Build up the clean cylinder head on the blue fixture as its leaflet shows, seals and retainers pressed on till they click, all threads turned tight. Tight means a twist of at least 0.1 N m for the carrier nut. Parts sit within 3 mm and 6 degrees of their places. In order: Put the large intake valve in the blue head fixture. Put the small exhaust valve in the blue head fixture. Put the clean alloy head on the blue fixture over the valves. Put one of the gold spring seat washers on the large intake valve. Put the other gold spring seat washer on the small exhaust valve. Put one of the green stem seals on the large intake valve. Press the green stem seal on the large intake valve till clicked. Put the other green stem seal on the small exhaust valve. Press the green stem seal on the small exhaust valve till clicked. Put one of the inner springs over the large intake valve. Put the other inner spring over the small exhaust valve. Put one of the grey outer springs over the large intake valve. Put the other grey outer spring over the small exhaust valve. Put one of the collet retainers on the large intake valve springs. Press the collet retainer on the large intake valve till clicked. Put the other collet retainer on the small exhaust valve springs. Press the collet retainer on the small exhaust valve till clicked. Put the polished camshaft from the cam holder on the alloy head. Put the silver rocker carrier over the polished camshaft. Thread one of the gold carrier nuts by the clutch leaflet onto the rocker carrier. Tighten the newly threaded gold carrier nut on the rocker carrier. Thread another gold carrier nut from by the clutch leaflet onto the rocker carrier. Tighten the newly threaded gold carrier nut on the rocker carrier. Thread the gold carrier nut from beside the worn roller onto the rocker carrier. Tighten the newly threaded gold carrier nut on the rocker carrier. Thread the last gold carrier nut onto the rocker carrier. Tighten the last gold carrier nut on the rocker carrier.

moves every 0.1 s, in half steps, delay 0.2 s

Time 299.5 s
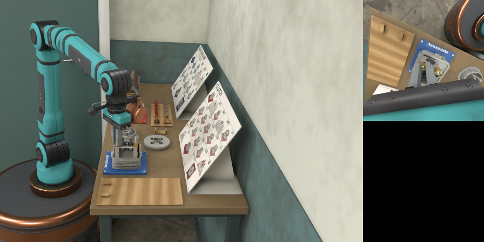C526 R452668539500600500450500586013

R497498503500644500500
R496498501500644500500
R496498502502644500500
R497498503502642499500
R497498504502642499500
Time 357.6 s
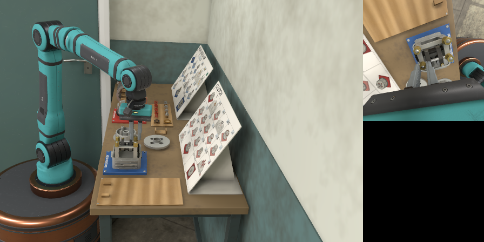C526 R467668551500600500400500500013

R496496502500504500500
R496496502500538500500
R496496502500580500500
R494496502500618500500
R494496501500636500500
R494496502500642500500
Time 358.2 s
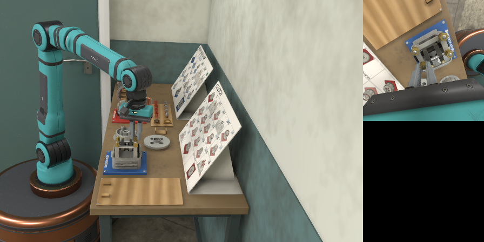C526 R467668551500600500405500532013

R492496502500644500500
R491496502500644500500
R492496504500646500500
R491496505500644500500
R491496504500644502500
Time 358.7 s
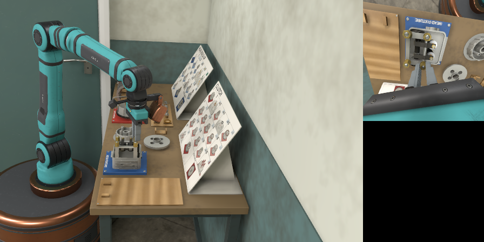C526 R468668551500600500476500597013

R490496506500644502500
R491496506502644502500
R490496508503646501500
R491496508503644501500
R491496508501644501500
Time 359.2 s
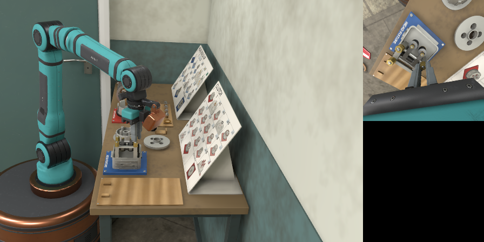C526 R468668550501600499569500572013

R492496509503644502500
R493496510504644502500
R494496509504644501500
R494496510504644500500
R496496509504644499500
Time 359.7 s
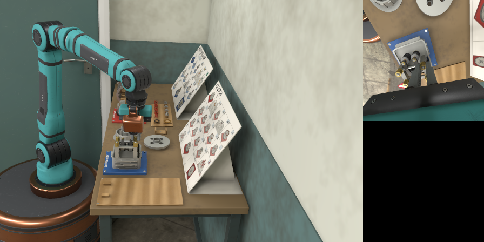C526 R467668550500600499598499480013

R496496510504644498500
R497496509503644501500
R497496509503644500500
R497496508503644499500
R499496508503644499500
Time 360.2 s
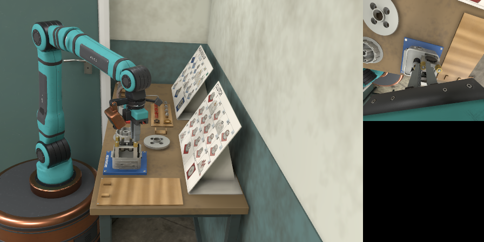C526 R467668550500600499535499406013

R499496506502642498500
R500496506502608498500
R499496504501564498500
hold
hold
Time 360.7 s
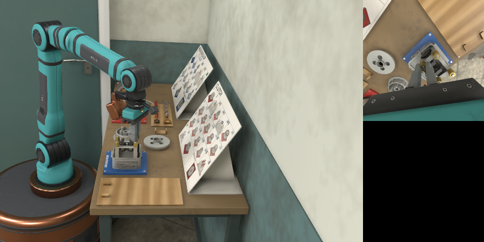C526 R467669551499600499453499412013

hold
hold
R498498501500500500500
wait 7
R498498501500500500510
R498498501500500500509
hold
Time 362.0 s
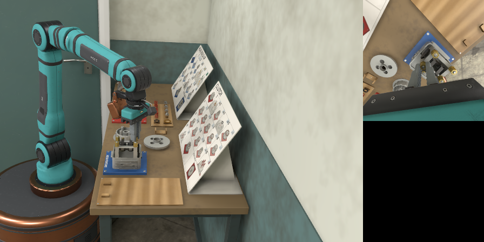C526 R467669551500600500450499413014

R497496502
R497496502500496500500
R498496504502460499500
R499496503502414499500
R499496503501376497500
R499496503499358498500
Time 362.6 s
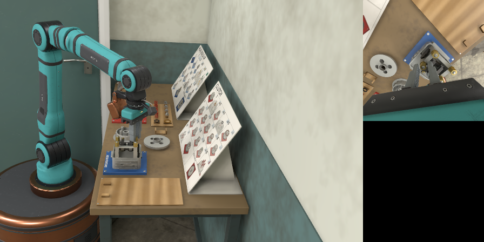C526 R467669551500600500459500409022

R498496502500354498500
R498496504500352500500
R498498501500352500500
R496498503498352499500
R496498502498354499500
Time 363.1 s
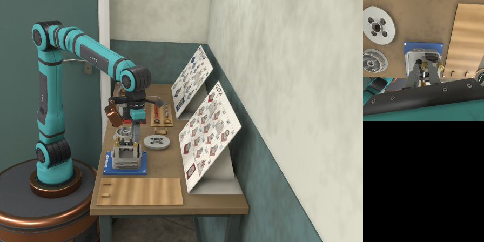C526 R467668551500600501554501416022

R497496503499354498500
R498496501500354500500
R498496501500352500500
R498498500500352500500
R498498502500352498500
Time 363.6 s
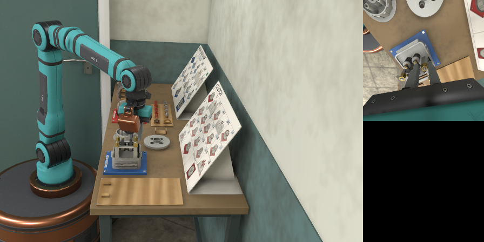C526 R467668551500600500600500503022

R497498501501352498500
R496496502501354498500
R496496502500354500500
R497496502500354500500
R498498501500352500500
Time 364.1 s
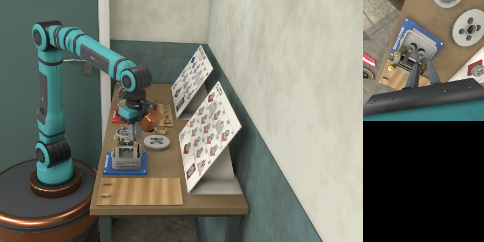C526 R467668551500600500548500588022

R498498500500352500500
R498498500500352500500
R498496501500352500500
R499496502501352498500
R499496502501354498500
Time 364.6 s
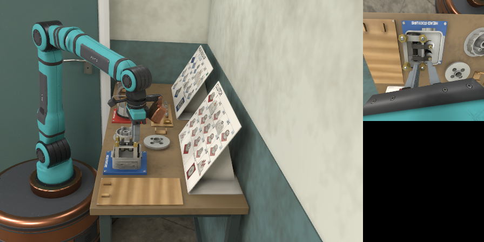C526 R467668551499600500448500586022

R498498501500354500500
R498498501500386500500
R496498501500430500500
hold
hold
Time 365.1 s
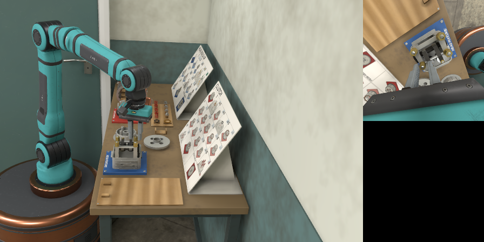C526 R467668551500600500400500507022

R498496502
hold
hold
R498498502500500500478
hold
hold
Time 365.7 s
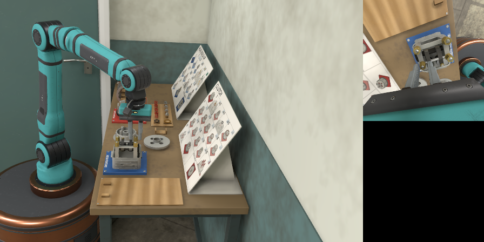C526 R467668551500600500400500500018

hold
R496498502500502500500
R496498502500530500500
R496498502500572500500
R494498502500608502500
R494498501500628502500
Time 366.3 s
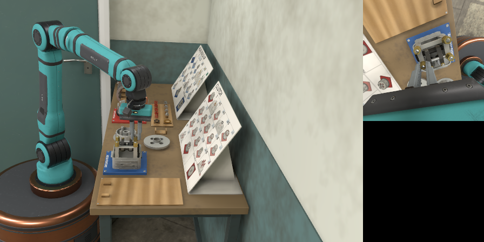C526 R467668551500600500401500513013

R494498502500632500500
R492498502500634500500
R492498503501634502500
R492498503501636501500
R491498504502636501500
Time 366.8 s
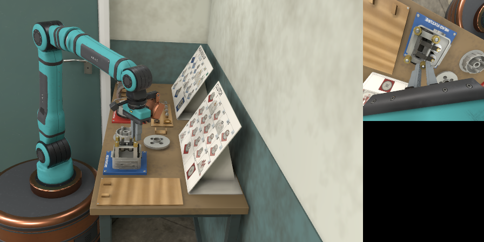C526 R468668551500600500449500586013

R490498505502636501500
R491498505502634502500
R490498506502634502500
R489498507500634502500
R491498508501636502500
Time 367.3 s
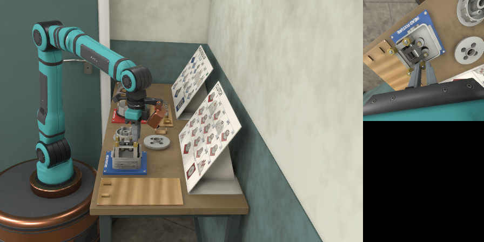C526 R468668550501600500539500592013

R491498508502636503500
R491498508503636503500
R492498509503634502500
R492498509504634502500
R493498511504634501500
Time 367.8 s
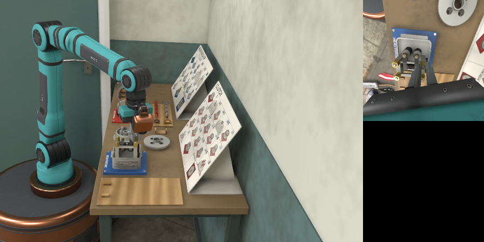C526 R467668550501600499598500522013

R494498510504634500500
R496498511504624499500
R495498510504610499500
R496498509504592500500
R497498510503576500500
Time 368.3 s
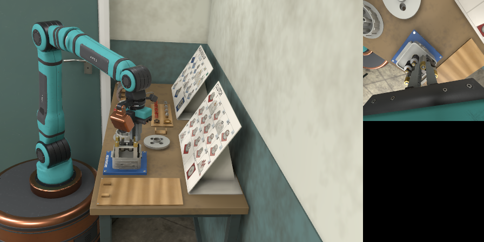C526 R467668550500600499578499438013

R497498509503560500500
R498498509503546500500
R499498509503530499500
R498498508503518499500
hold
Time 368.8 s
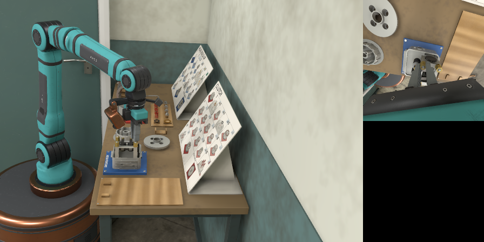C526 R467668550500600499546499411013

R498498508
hold
hold
R497498501500500500500
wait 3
R497498501
hold
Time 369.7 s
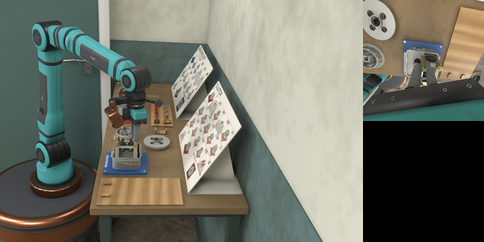C526 R467668550500600499544499410013

hold
hold
R497498501500500500527
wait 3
R497494501
R498476504503500499500
R498452508
